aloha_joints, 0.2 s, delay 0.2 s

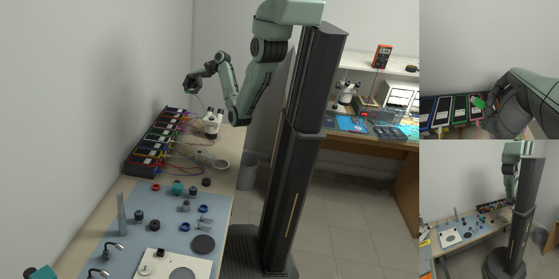R joints 75 18 112 37 -102 -4, 360 -439 1060, 29 31 -91, 70 -71 -2, 0, tips 22 45 129, 26 62 131, 8 54 76, -14 52 68. Torso joints 729. Base. Camera 406 1177 1745, -9 -85 -52, -100 7 6
[1.313, 0.321, 1.956, 0.642, -1.788, -0.068, 0.00, 0.022, 0.045, 0.129, 0.026, 0.062, 0.131, 0.008, 0.054, 0.076, -0.014, 0.052, 0.068, 0.729, 0.000, 0.000, 0.000]

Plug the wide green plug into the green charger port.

[1.211, 0.106, 2.089, 0.359, -1.569, 0.124, 0.00, 0.023, 0.053, 0.125, 0.027, 0.054, 0.126, 0.008, 0.054, 0.076, -0.014, 0.052, 0.068, 0.729, 0.000, 0.000, 0.000]
